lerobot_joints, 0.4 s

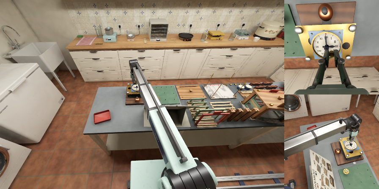R joints -14 90 182 198 0 -90 14, 865 207 168, 0 0 -100, 0 100 0, 15. Torso joints 711. Base. Head -2 48. Camera 34 166 900, 67 -3 -74, -4 -100 0
{"j1.pos": -14.3, "j2.pos": 89.6, "j3.pos": 182.4, "j4.pos": 198.1, "j5.pos": 0.0, "j6.pos": -89.6, "j7.pos": 14.2, "grip.pos": 15, "t1.pos": 711.0, "forward.pos": 0.0, "left.pos": 0.0, "turn_left.pos": 0.0, "pan.pos": -2.5, "tilt.pos": 47.6}

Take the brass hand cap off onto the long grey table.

{"j1.pos": -21.1, "j2.pos": 89.8, "j3.pos": 198.7, "j4.pos": 213.9, "j5.pos": 0.0, "j6.pos": -89.8, "j7.pos": 21.0, "grip.pos": 0, "t1.pos": 711.0, "forward.pos": 0.0, "left.pos": 0.0, "turn_left.pos": 0.0, "pan.pos": -2.5, "tilt.pos": 47.6}
